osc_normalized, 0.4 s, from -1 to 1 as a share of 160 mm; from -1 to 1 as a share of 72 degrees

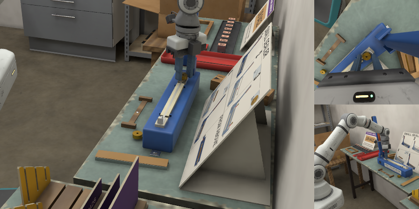R 706 -77 84, -1 1 -100, 85 52 0, 31. Base. Camera 506 -1198 592, 10 88 -47, 100 -9 4

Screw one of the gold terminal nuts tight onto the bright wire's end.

[-0.010, 0.011, -0.003, -0.004, 0.002, -0.188, 0.45, 0.000, 0.000, 0.000]
